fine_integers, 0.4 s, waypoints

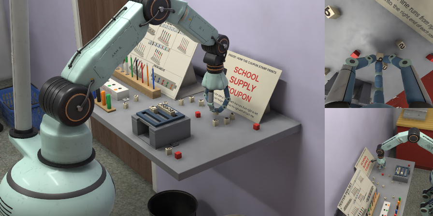R 579 71 46, 0 -1 -100, -1 -100 1, 9, tips 0 -15 146, 12 11 146, -5 3 141. Base. Camera -531 -1244 868, 50 75 -43, 82 -57 -4
57928,7056,4604,31350,-210,1,874,0,-1485,14551,1187,1116,14555,-525,284,14131,0,0,0

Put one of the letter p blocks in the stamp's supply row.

49096,7760,10208,30512,6319,609,28,0,-430,14044,267,-338,13848,-173,170,13934,-4,-3,0
